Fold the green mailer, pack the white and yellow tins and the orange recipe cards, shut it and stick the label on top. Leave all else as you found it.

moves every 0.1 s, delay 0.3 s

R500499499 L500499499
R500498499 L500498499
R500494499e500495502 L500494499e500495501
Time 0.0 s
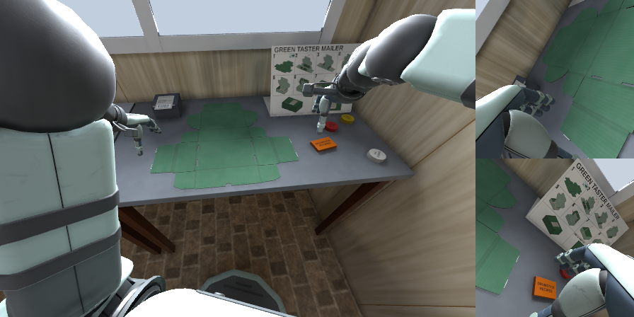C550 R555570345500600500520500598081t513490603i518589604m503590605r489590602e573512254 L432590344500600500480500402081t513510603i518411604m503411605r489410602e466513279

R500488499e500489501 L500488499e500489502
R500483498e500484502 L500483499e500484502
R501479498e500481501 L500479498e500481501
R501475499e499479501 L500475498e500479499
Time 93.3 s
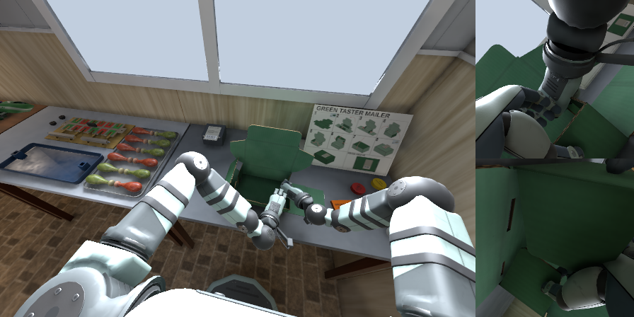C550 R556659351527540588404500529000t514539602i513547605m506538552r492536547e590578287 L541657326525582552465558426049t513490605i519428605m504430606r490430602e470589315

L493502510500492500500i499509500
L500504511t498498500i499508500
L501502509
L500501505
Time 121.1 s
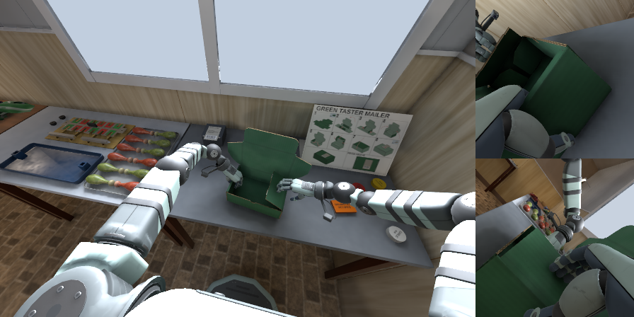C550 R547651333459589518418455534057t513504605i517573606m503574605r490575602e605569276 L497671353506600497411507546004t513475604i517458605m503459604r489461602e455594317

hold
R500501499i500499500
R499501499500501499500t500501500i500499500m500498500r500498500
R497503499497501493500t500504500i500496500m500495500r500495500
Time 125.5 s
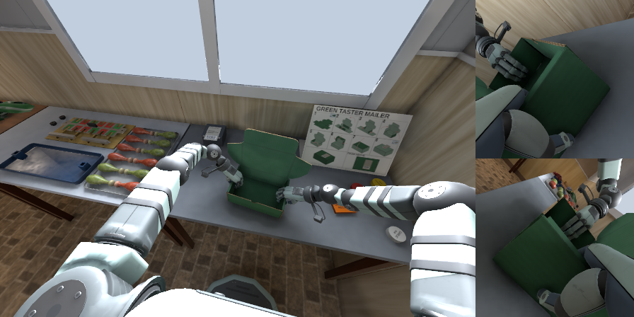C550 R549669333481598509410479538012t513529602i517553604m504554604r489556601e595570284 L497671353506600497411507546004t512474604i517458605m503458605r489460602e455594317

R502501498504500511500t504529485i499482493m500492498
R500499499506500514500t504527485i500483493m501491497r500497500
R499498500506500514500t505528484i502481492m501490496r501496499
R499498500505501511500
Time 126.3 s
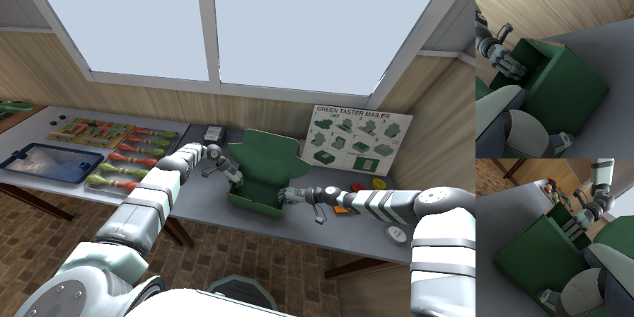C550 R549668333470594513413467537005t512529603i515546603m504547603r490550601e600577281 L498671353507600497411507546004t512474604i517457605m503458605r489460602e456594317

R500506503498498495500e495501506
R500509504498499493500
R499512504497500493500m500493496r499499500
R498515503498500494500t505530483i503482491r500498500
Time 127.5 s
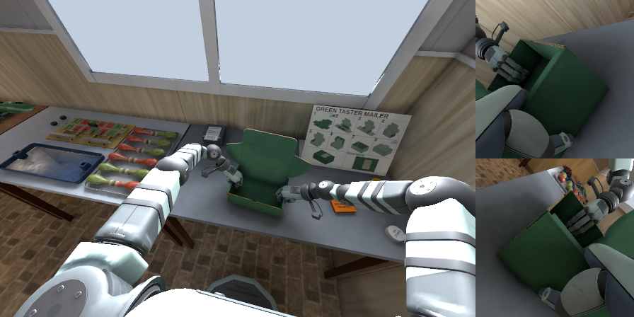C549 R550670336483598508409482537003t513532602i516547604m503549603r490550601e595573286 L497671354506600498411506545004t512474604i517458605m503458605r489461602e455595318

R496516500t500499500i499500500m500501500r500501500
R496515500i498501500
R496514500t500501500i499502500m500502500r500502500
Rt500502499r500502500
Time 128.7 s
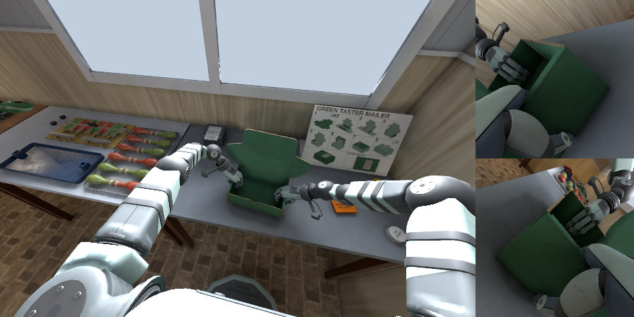C550 R549670334484598508409482537023t513521604i517556605m503557605r490558602e595573285 L497671353506600497411507546004t512474604i517458605m503458605r489461602e455594317

R502517498
hold
R502517497
hold
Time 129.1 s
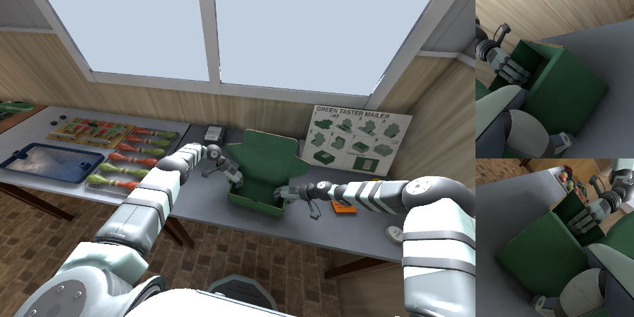C549 R549671336484598509409482536025t513521604i518558605m503558605r490558602e595574286 L498671354507600498411507545004t512474604i517457605m503458605r490461602e456595318

hold
R502509497t499495501i500504500m500505500r500505500 L501500499t500486496i500508497m500502499r501503498
R502502497t499490501i500508500m500508500r500508500 L501497499t500499500i500501500m500501500r500501500
R502494498t499486500i500509500m500509500r500509500 L501494499t500501500i500499500m500499500r500499500e502487503
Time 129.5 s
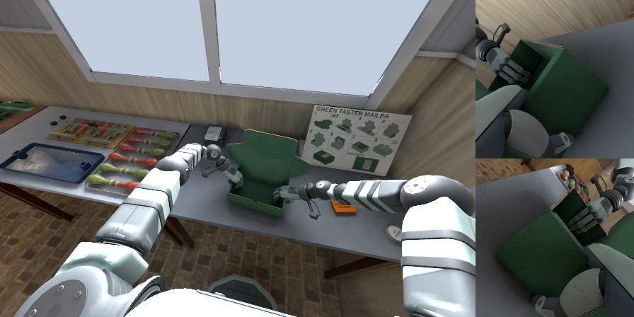C549 R549672336485599508408483536025t513521604i518558605m503558605r490558602e594574287 L498671354506600498411507545004t512474604i517458605m503458605r490461602e456595318

R503486497t499485500 L500490498500499499500e501483503
R502477497501500503500t500494500 L498484497498494496500t500500499i500499499m500499499r500499499e495481503
R502470497501500503500t501501500 L496478497497490492500t500500499m500498500r500499500e489477503
R501465498 L495470497497490493500t500504500i499495500m500495500r500496499
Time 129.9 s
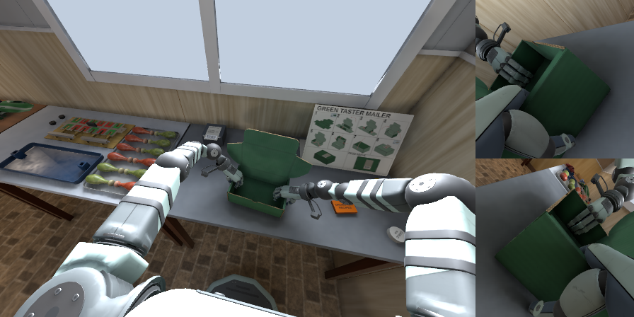C550 R549669333485599507408483537045t512510604i518567605m503567605r490567602e594570284 L497669352507600497411508545007t512477604i517456606m503457605r489459602e456589317

R500461499499500498500 L496461498498492496500t500507500i500488500m500488500r500489499
R500459499499500496500 L499454498500495500500t500510500i500484500m500487500r500482500
R499461499499500496500t500501500 L501455497501499503500t500511500i501483499m500486500
R500476499 L500472498501500503500t501509500i501487500m500487500r500486500
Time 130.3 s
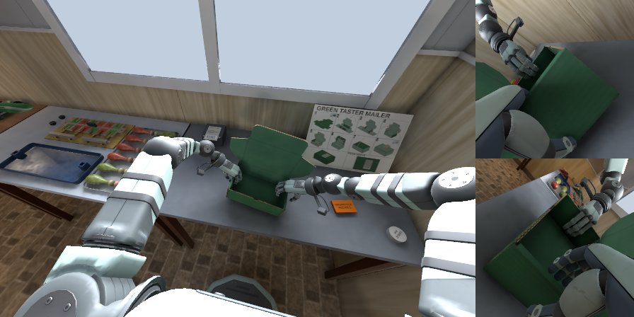C550 R549656333483598508409481537045t513510604i518568605m503568605r490568602e597563281 L496659353516599494407517532014t512480604i517453605m503454605r489456602e454579318

R500492499 Li501492500m500489500r500490500
Lt500501500
L500501499t500499500
Lt500498500
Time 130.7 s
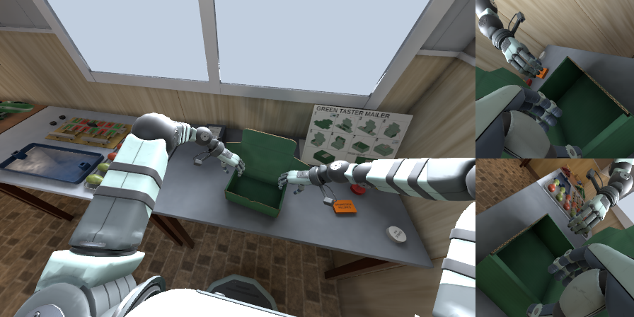C550 R550643334487599506408486537044t513511604i518568605m503568605r490568602e595549278 L496644353513599496406514530042t512491604i517435605m503437605r489437602e456561317

Lt500498500
L499499498
hold
hold
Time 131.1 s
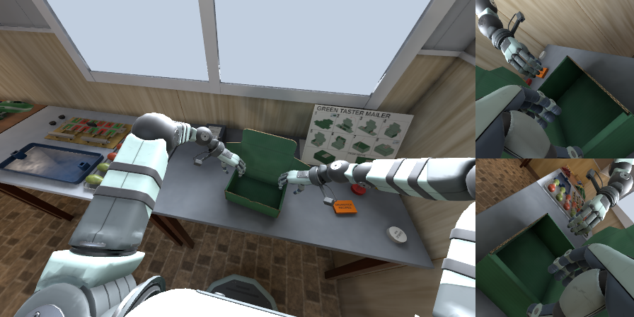C550 R549643333487599506408486537044t513511604i518568605m503568605r490568602e595549277 L496644352513599496406514530045t513490604i518433605m503432605r489432602e456561316

R499500499
hold
hold
hold
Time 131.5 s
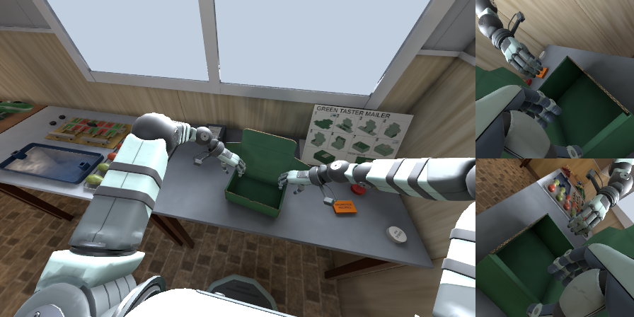C550 R549643333487599506408486537044t513511604i518568605m503568605r490568602e595549277 L496644353513599496406514530045t513489604i518433605m503432605r489432602e456561317

R522501491499508500500t500497500i500504500m500504500r500504500e515500488 L492498498500495500500
R545502484499517499500t500493500i500507500m500507500r500507500e528498475 L485497497500490500500
R554503480499520499500t500490500i500510500m500510500r500510500 L483496496500489500500
R553503480499519499500t500488500i500511500m500511500r500511500 L482495496500489500500
R552504482499519499500t500488500i500509500m500511500r500510500 L481496498500488500500
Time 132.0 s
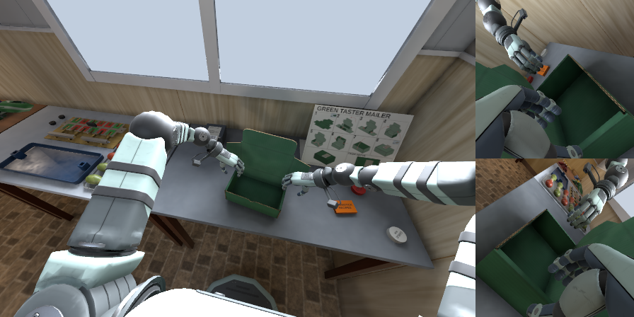C550 R556644331488599506411486544047t513510604i518569605m503569605r490570602e598549275 L494644352513599496404514525045t513489604i518433605m503432605r489432602e456560316

R551503483499519499500i500508500m500508500r500508500 L481497498500488500500
R552503483499519499500 L481497498500489500500
R551503482499519499500 L481497498500489500500
R551503482498519499500 L481497498500488500500
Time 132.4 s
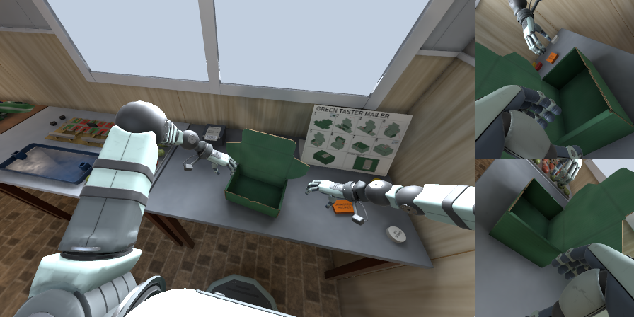C550 R582646323492599508431488571077t512494605i518584605m503584605r490584602e612548258 L485642352514599499401514505045t513489604i518433605m503432605r489432602e453552315

R550503482498518499500e513507473 L482496498500489500500
R551503482499519499500e512508473 L481496498500489500500
R551503483499519499500 L481497498500488500500
R551503483499519499500 L482497498500488500500
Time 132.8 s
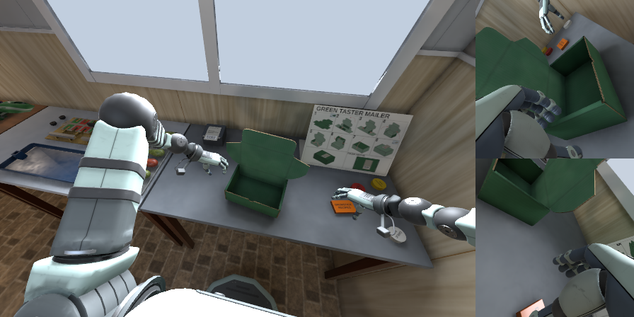C550 R606647316495600508454490588080t513493604i518586605m503585605r490586602e619549245 L477641352514599502402514488045t513489604i518433605m503432605r489432602e449547313

R551503483499519499500 L481497498500489500500
R551503483499519499500 L481496498500489500500
R551503482499519499500 L481497498500489500500
R551503482499519499500e505510488 L481497498500488500500
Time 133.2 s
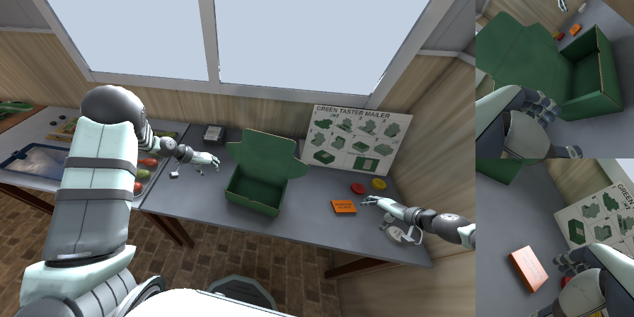C550 R626649309497600508478492597080t513493604i518586605m503585605r490586602e621551237 L470640351514599504405514473045t513489604i518433605m503432605r489432602e447544311

R547502484499517499500e505512491 L483497498500489500500
R529501490499511499500 L489498498
R509500496 L495499499500498500500
hold
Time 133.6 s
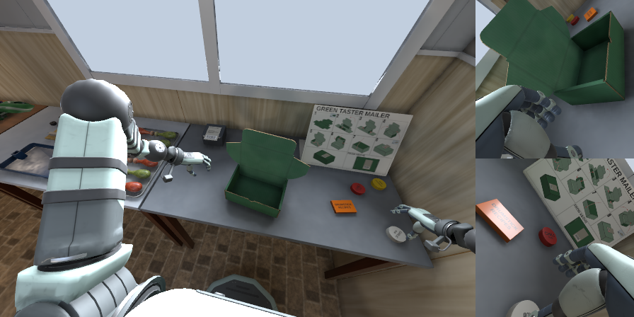C550 R651651302500600507509493599080t513493604i518586605m503585605r490586602e624556230 L461638351513599506412514455045t513489604i518433605m503432605r489432602e442540309

hold
R498498499
hold
hold
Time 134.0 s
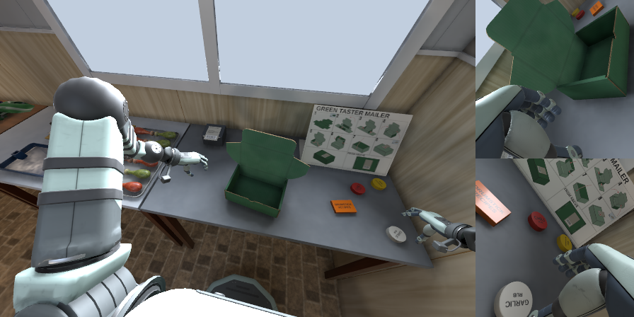C550 R654651301501600506513494599080t513493604i518586605m503585605r490586602e624556230 L460638351512599506413514453045t513489604i518433605m503432605r489432602e442539309

L498500500
L498500500
hold
hold
R501517500t500501500i500499500m500499500r500499500
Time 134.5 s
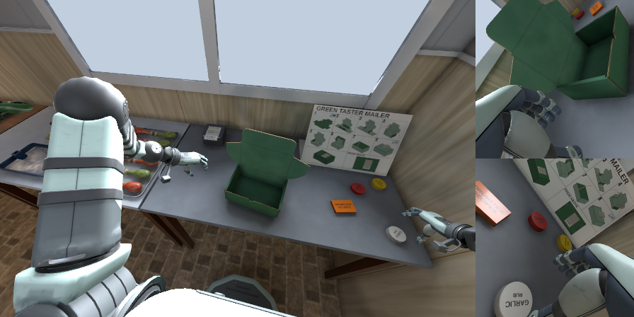C550 R654651301501600506513494599080t513493604i518586605m503585605r490586602e624556230 L460638351512599506413514454045t513489604i518433605m503432605r489432602e442539309

R502535501t500505501
R503538499499500500500t500501500i500501500
R502531500i499500500
R499525500i500499500
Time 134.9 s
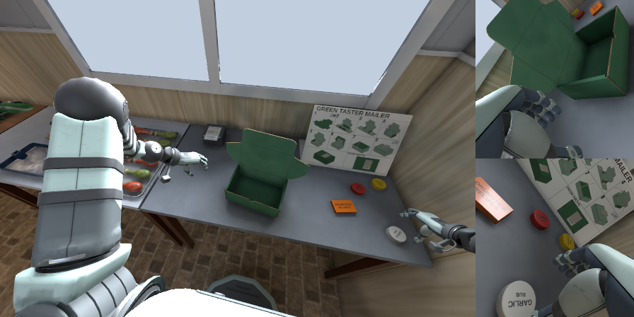C550 R655656301501600506513494599078t513494605i518585606m503585605r490585602e625559231 L460638351513599506413514454045t513489604i518433605m503432605r489432602e442540309

R498521499
R498511499
R499503499
hold
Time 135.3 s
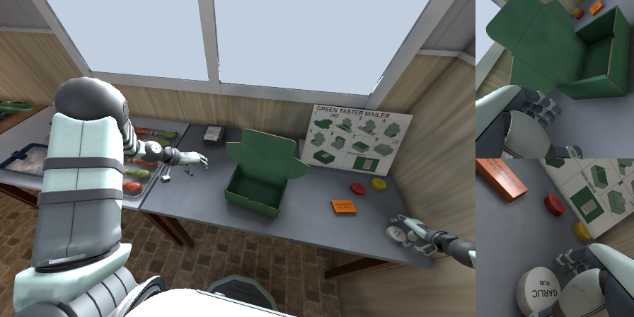C550 R655670301500600505513495599077t513495605i518584606m503584605r490585602e626570236 L460638351512599506413514454045t513489604i518433605m503432605r489432602e442539309

hold
Rt500502500i500499500m500499500r500498500
Rt500505500i500495500m500495500r500495500
Rt500506500
Rt500506500i500496500m500495500r500495500
Rt500507501i500496500m500495500r500495500
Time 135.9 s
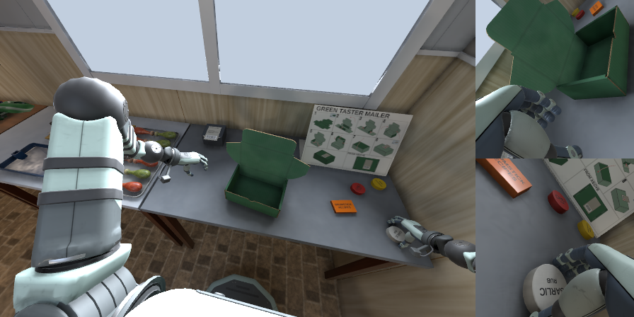C550 R655672301500600505512495599077t513494604i518584606m503584605r490584602e626573237 L460638351512599506413514454045t513489604i518433605m503432605r489432602e442540309

Rt500507501i500496500m500495500r500495500
Rt500507501i500496500m500495500r500495500
Rt500506500i500496500m500495500r500495500
Ri500496500m500495500r500495500
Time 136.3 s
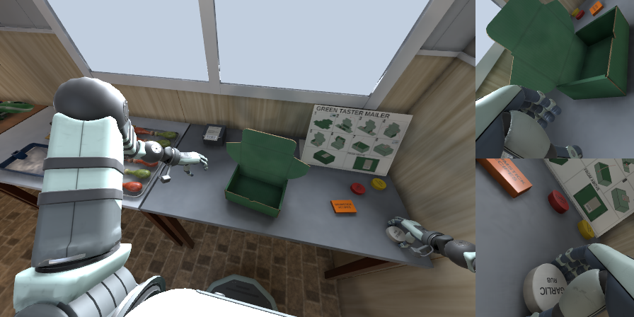C550 R655672301500600505512495599067t512498604i518577606m503577605r490577602e626573238 L460638351512599506413514454045t513489604i518433605m503432605r489432602e442540309

Rt500505500i500496500m500495500r500495500
Rt500506500i500496500m500495500r500495500
Rt500507501i500496500m500495500r500495500
Ri500495500m500495500r500495500
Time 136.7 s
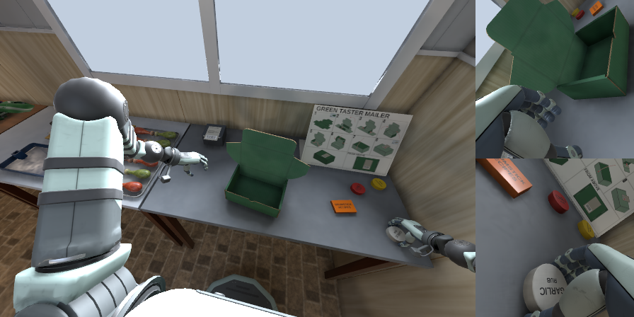C550 R655672301500600505512495599059t512501604i518573606m503572605r490572602e626573238 L460638351512599506413514454045t513489604i518433605m503432605r489432602e442540309

Rt500502501m500500499r500495500
Rt501504500i500499499m500499499
Rt501511500i500496499m500497499
Rt501519499i500493499m500495499
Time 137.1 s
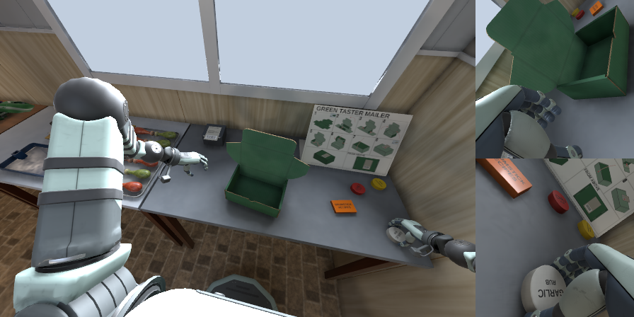C550 R655672301500600505512495599054t512502604i518568606m503568606r490565602e626572238 L460638351512599506413514454045t513489604i518433605m503432605r489432602e442540309

Rt501521499i499492499
R499499499t501521499i499491499m500494499
R499493499i499490499m500493499r500499500
R499484500
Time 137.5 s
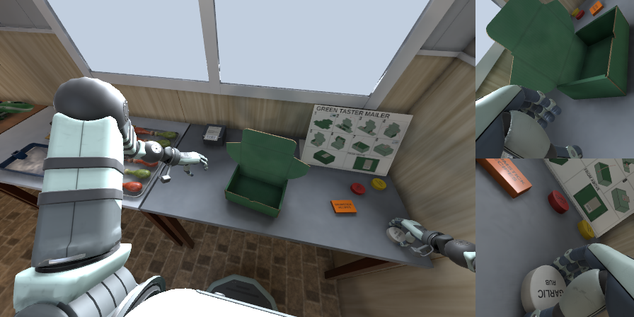C550 R655672301500600505512495599052t512503604i518567605m503568605r490563602e626572238 L460638351512599506413514454045t513489604i518433605m503432605r489432602e442540309

R498468500t501519499e498475494
R498457499e496466494
R499467499
R499487499
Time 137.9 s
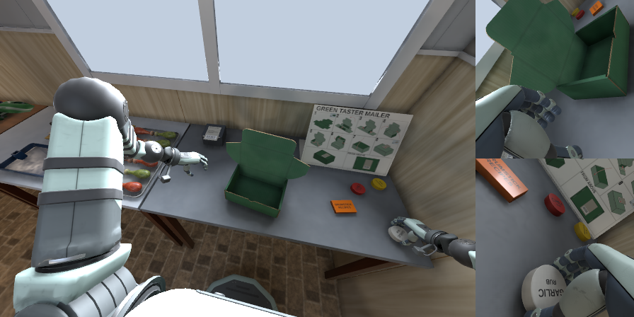C550 R655668301500600505513495599052t512504604i518568605m503568605r490562602e626570236 L460638351512599506413514454045t513489604i518433605m503432605r489432602e442539309

hold
R500499500
R498496500
R490480502
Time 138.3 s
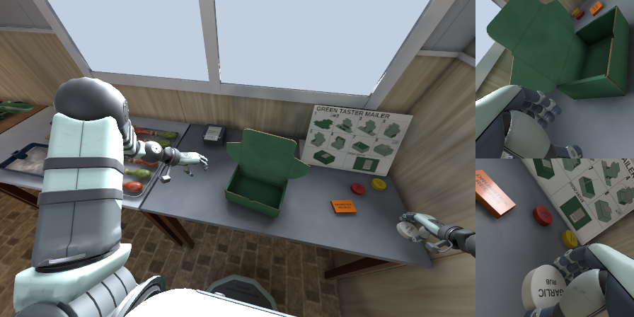C550 R655657301501600505512495599052t512504604i518568605m503568605r490562602e625561234 L460638351512599506413514454045t513489604i518433605m503432605r489432602e442540309

R480462506
R467463510
R456478512
R451490515e491484509
